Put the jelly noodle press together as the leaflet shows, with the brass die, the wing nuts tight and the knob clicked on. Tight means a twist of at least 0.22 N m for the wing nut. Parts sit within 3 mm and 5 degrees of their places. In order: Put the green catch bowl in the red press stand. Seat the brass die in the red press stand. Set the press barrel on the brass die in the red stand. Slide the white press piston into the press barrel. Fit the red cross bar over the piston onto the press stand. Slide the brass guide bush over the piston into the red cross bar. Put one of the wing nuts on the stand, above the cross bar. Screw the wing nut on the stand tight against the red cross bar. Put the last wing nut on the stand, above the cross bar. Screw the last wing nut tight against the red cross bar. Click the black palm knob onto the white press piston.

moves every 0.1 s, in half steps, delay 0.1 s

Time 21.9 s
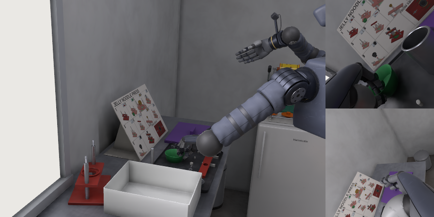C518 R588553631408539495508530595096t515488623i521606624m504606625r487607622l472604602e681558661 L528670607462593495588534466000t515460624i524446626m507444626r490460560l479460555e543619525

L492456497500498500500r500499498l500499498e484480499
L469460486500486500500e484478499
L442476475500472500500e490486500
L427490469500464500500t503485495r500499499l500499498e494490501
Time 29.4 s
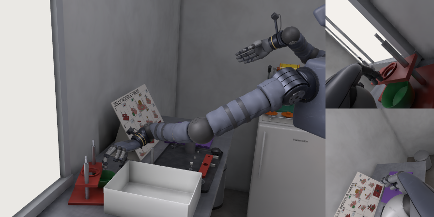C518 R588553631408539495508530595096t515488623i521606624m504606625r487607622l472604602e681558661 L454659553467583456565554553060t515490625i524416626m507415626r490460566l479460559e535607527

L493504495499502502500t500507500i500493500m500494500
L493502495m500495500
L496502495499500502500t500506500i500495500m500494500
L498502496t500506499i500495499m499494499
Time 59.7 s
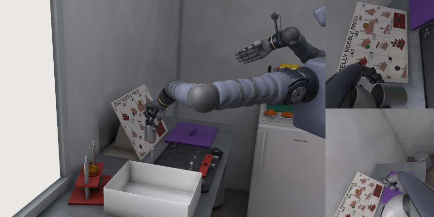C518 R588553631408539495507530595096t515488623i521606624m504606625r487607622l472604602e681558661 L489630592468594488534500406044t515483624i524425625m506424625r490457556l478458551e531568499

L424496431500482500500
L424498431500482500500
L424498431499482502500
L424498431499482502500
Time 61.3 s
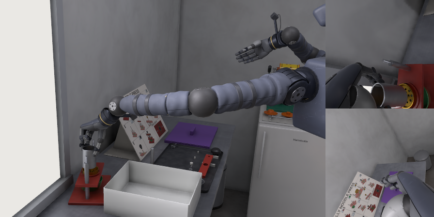C518 R588553631408539495508530595096t515488623i521606624m504606625r487607622l472604602e681558661 L434636544476594475571500430043t515483624i524425625m506424625r490457556l478458551e530574501

Lt501465489i498519495
hold
L503500499
L504502501501500498500
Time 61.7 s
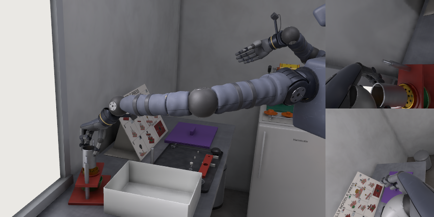C518 R588553631408539495508530595096t515488623i521606624m504606625r487607622l472604602e681558661 L434637544476594475571500430043t515483624i524426625m506424625r490457556l478458551e531574501

L504506501504500498500
L504508501
L503508499501500498500
L502506501
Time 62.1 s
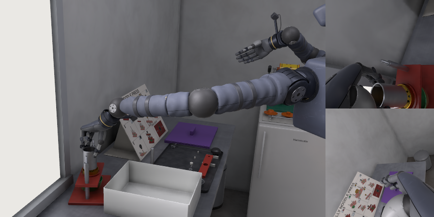C518 R588553631408539495508530595096t515488623i521606624m504606625r487607622l472604602e681558661 L435638544477594477571500430043t514483624i524426625m506424625r490457556l478458551e531575501

L502508501t504464489
L502508501
L502508501
L502508501
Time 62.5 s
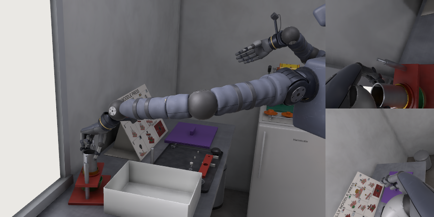C518 R588553631408539495508530595096t515488623i521606624m504606625r487607622l472604602e681558661 L435641544477595477571500430043t514483624i524426625m506424625r490457556l478458551e530576501

L501508498
L501504498
hold
L502498501
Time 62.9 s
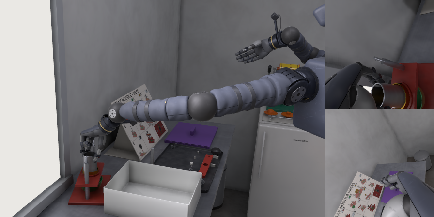C518 R588553631408539495508530595096t515488623i521606624m504606625r487607622l472604602e681558661 L435643544477595477571500430043t515483624i524426625m506424625r490457556l478458551e530578502

hold
L502500501t503469492i498516497m500516496
Lt501487498i499507499m500507499
Lt500501500i500499500m500499500
Lt500502500i500498500m500498500
Lt500502500i500497500m500497500
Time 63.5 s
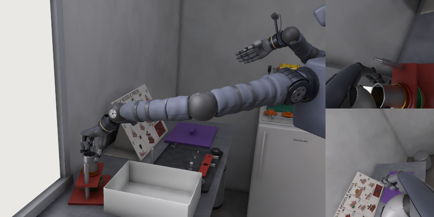C518 R588553631408539495508530595096t515488623i521606624m504606625r487607622l472604602e681558661 L435643544477595477571500430047t515486624i524425625m507423626r490457556l478458551e530578502

Lt500503500i500496500m500496500
Lt500509500i500490500m500490500r500502504l500501503
Lt500507500i500492500m500493500r500501503
Lt500504500r500502507l501502506
Lr500501504l500501504
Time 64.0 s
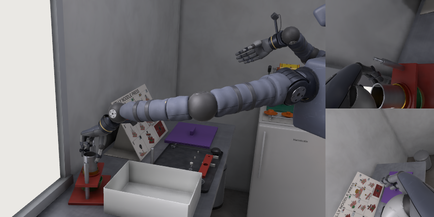C518 R588553631408539495508530595096t515488623i521606624m504606625r487607622l472604602e681558661 L435643544477595477571500430063t515493625i524416626m507414626r490458558l478459553e530578502

L500496500t500499500r500500504l500500503
L500476500r500500502l500500502
L500450500t500498500i500502500m500503500r500501504l501501503
L512432503503498499500t500490500i500511500m500511500r500501503
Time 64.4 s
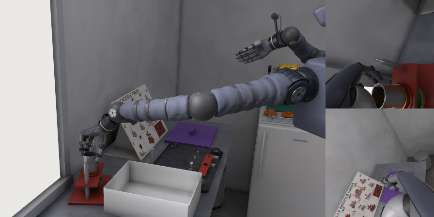C518 R588553631408539495508530595096t515488623i521606624m504606625r487607622l472604602e681558661 L435641544477595477571500430064t515493625i524415625m507414626r490459563l478460557e530577502

L525422510506494502500t500489500i500512500m500512500
L549440521511488502500t500489500i499512500m500513500
L574470534516482501500t500490500i499506500m500506500e524394475
L591492538519478501500t500501500i500501500m500501500e527420475
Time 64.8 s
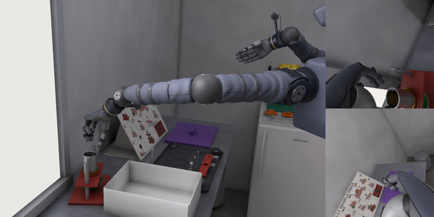C518 R588553631408539495508530595096t515488623i521606624m504606625r487607622l472604602e681558661 L440627546477595480575504434042t515483625i524426626m507426626r490460566l479461560e532559497

L592498539523476501500t501491498i500506499m499506498r500500499l500500499e526450472
L592502539523478501500t500499500i500501500m500502500r500501500l500499500e524472473
L596508541521478502500t501485497i499507499m500507498r500500498l500500499
L597514542519478501500t500500501i500499501m500499501r500500501l500500501
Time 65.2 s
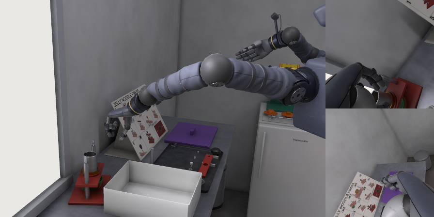C518 R588553631408539495508530595096t515488623i521606624m504606625r487607622l472604602e681558661 L460626555477597491584515448029t515476624i524432625m506432625r490460566l479461559e538547491

L596520544516482501500i500499500
L593528544513484502500m500497501r500500501
L588536541512486501500
L576534535510490500500t500501500
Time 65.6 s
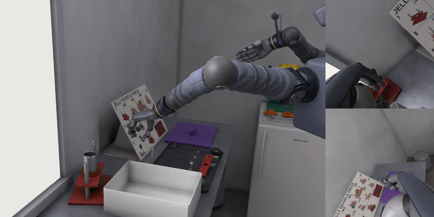C518 R588553631408539495508530595096t515488623i521606624m504606625r487607622l472604602e681558661 L481630564476597499590522463029t515475625i523431625m506431626r490460566l478461560e539549488

L554524524507494500500
L530514513504496501500
L513506506
hold
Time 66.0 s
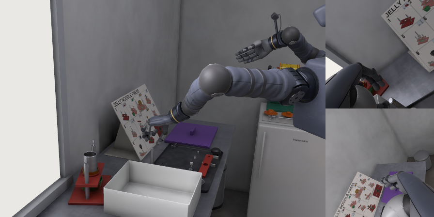C518 R588553631408539495508530595096t515488623i521606624m504606625r487607622l472604602e681558661 L493635570475597504592525469030t515475625i523431625m506431625r490460566l478461560e536555490

hold
hold
L499516497498500499500
L499530497
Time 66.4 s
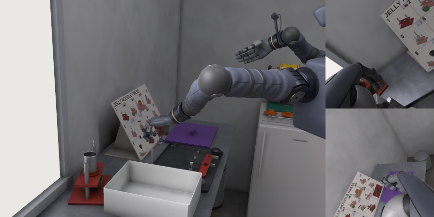C518 R588553631408539495508530595096t515488623i521606624m504606625r487607622l472604602e681558661 L494636570475597504592525469030t515476625i523431625m506431625r490460566l478461560e536555490

L499538497
L500540500
L500534500
L502524501
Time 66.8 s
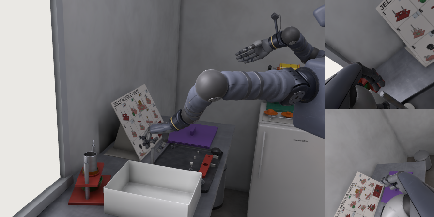C518 R588553631408539495508530595096t515488623i521606624m504606625r487607622l472604602e681558661 L493644570476597503592524469030t515476625i523431625m506431625r490460566l478461560e535559492

L501512498
hold
hold
Lt500495500i500503500m500505500
Lt500494500i500504500
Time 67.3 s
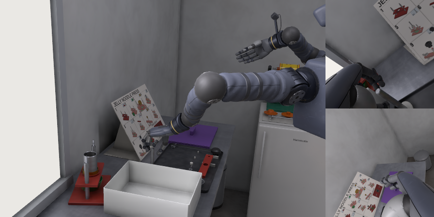C518 R588553631408539495508530595096t515488623i521606624m504606625r487607622l472604602e681558661 L493647570476597503592524469030t515476625i523431625m506431625r490460566l478461560e534561493

Lt500494500i500504500m500505500
Lt500495500i500504500m500506500
Lt500495500i500504500m500505500
Lt500495500i500504500m500506500
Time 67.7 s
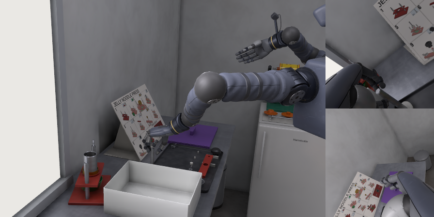C518 R588553631408539495508530595096t515488623i521606624m504606625r487607622l472604602e681558661 L493647570476597503592524469018t515469625i523435625m506437626r490460566l478461560e534561493

Lt500495500i500505500m500506500
Lt500495500i500505500m500506500
Lt500500499i500505500m500500499
Li500505500
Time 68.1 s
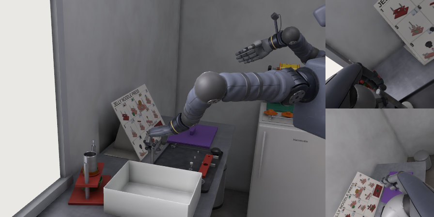C518 R588553631408539495508530595096t515488623i521606624m504606625r487607622l472604602e681558661 L493646570476597503592524469009t515465625i523441625m506442627r490460566l478461560e534561493

Lt500491497i500502499m500506497r500500499l500500499
Lt501484496i499503498m499509497r500500497l501500497
Lt501484496i499503498
Lt501486496i499505498r500500497l501499497
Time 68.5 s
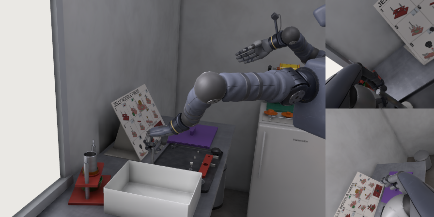C518 R588553631408539495508530595096t515488623i521606624m504606625r487607622l472604602e681558661 L493647570476597503592524469007t515464624i524442625m507442626r490460565l479461559e534561493

Li499506498m500509497r500500497l501500497
Lt500488496r500500497
Lr500500497l500500498
L500496500
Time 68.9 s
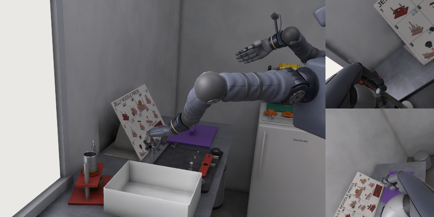C518 R588553631408539495508530595096t515488623i521606624m504606625r487607622l472604602e681558661 L493647570476597503592524469006t516463625i524442625m506443626r490460561l479461555e534561493

L500476500r500500497l500500498
L498450499
L492422494t500486495i498507498m499509496r500499498l500499498
L487404494t500485495
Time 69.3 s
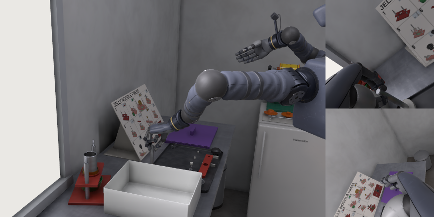C518 R588553631408539495508530595096t515488623i521606624m504606625r487607622l472604602e681558661 L493642569476597503592524469006t516463625i524442625m506443626r491460558l479461553e535558492

L484398492500498500500t500483494i498508497m500510495r499499499l500499499
L482398490m500510495r499499499l500499499
L478400490500498500500t500482493
L470406487500496500500r500499499l500499499
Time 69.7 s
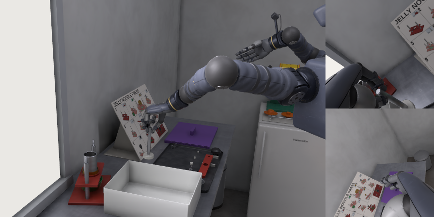C518 R588553631408538495508530595096t515488623i521606624m504606625r487607622l472604602e681558661 L490620568476597503592524470005t516463625i523443625m506444626r490459557l478459552e541546486

L448426477500494500500
L428448468500494500500
L415472461500494500500r500498499
L410492458500492500500
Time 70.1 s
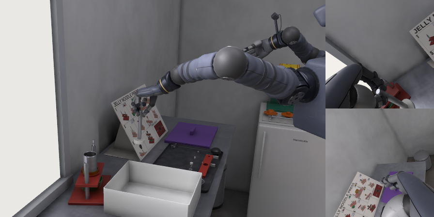C518 R588553631408538495508530595096t515488623i521606624m504606625r487607622l472604602e681558661 L479604563476597502593524473005t516463625i523442625m506444626r490458556l478458551e545540484

L408500457500490500500
L408500457500490500500
L410498458499492502500
L412498459501492503500
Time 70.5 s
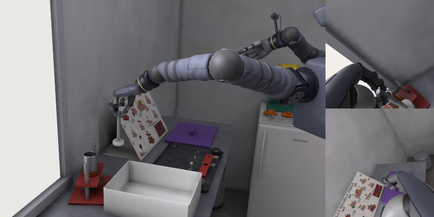C518 R588553631408539495508530595096t515488623i521606624m504606625r487607622l472604602e681558661 L458603554477597500595523480005t516463625i523442625m506444626r490457555l478458551e542543486

L413504460501492503500
L421510463500492500500
L445512474500494500500t499483494
L469510486
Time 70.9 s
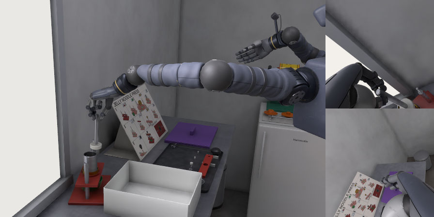C518 R588553631408539495508530595096t515488623i521606624m504606625r487607622l472604602e681558661 L439604545477597499596523485005t516463625i523442625m506444626r490457555l478458551e536552491

L487502494
hold
L503496499499498502500
hold
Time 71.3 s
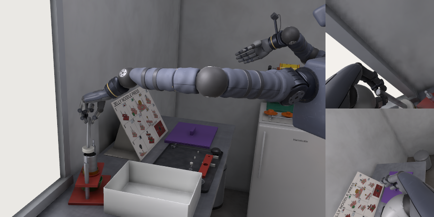C518 R588553631408539495508530595096t515488623i521606624m504606625r487607622l472604602e681558661 L435606543477597499596523486005t516463625i523442625m506444626r490457555l478458551e535556493

hold
L499500502498500496500
L500502500496500495500
L502502501496500495500t498482493m500509496
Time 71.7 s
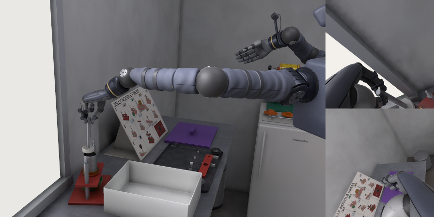C518 R588553631408539495508530595096t515488623i521606624m504606625r487607622l472604602e681558661 L435606543478597498597522487005t516463625i523442625m506444626r490457555l478458551e534557493

L502498501498500496500
L502498501499500497500
L500500500499500497500
hold
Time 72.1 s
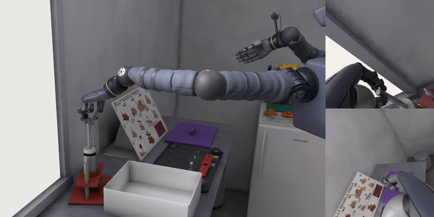C518 R588553631408539495508530595096t515488623i521606624m504606625r487607622l472604602e681558661 L435607543481598496597518486005t516463625i523443625m507444626r490457555l478458551e534559494

L501498498498500499500
L503498499
hold
hold
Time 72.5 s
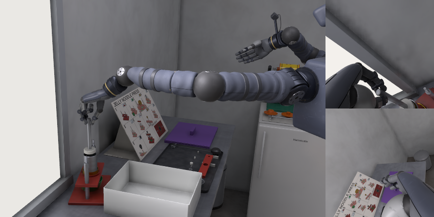C518 R588553631408539495508530595096t515488623i521606624m504606625r487607622l472604602e681558661 L435607543482598495598517486005t516463625i523443625m507444626r490457555l478458551e533560495

hold
L500500500
L500506500
L501508498
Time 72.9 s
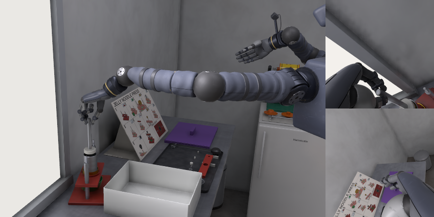C518 R588553631408539495508530595096t515488623i521606624m504606625r487607622l472604602e681558661 L435607543482598495598517486005t516463625i523443625m507444626r490457555l478458551e533560495

L501510498
L501508498
L502508501
L502508501
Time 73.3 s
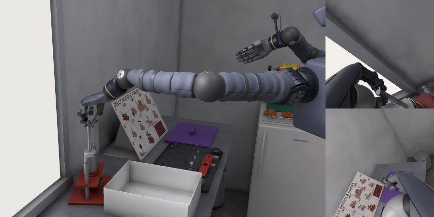C518 R588553631408539495508530595096t515488623i521606624m504606625r487607622l472604602e681558661 L435610543482598495598517486005t516463625i523443625m507444626r490457555l478458551e533560495

hold
hold
hold
hold
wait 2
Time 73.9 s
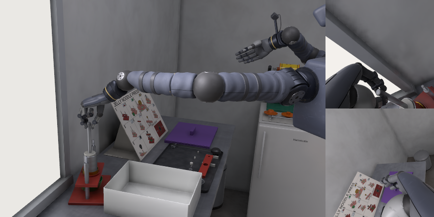C518 R588553631408539495508530595096t515488623i521606624m504606625r487607622l472604602e681558661 L435611543482598495598517486005t516463625i523443625m507444626r490457555l478458551e533560495

hold
L503516499
L503536499
L502546501
L500548500
